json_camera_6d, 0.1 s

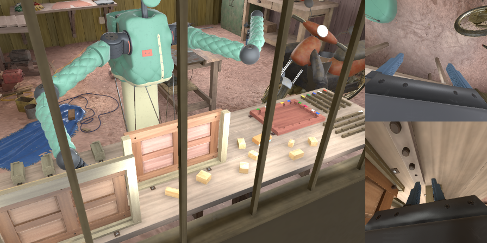R -360 286 1341, 41 67 62, -50 -40 77, 28. L 520 -559 2286, 0 84 54, 86 -28 43, 110. Base. Camera 1038, 0 -84 -54
{"right": {"position": [-0.360, 0.286, 1.341], "rotation": [-0.759, 0.629, -0.168, -0.502, -0.402, 0.766], "gripper": 0.028}, "left": {"position": [0.520, -0.559, 2.286], "rotation": [-0.508, -0.461, 0.728, 0.861, -0.276, 0.427], "gripper": 0.110}, "base": [0.000, 0.000, 0.000]}

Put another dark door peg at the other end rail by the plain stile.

{"right": {"position": [-0.367, 0.306, 1.317], "rotation": [-0.774, 0.628, -0.073, -0.448, -0.463, 0.765], "gripper": 0.028}, "left": {"position": [0.521, -0.559, 2.286], "rotation": [-0.508, -0.461, 0.728, 0.861, -0.276, 0.427], "gripper": 0.110}, "base": [0.000, 0.000, 0.000]}
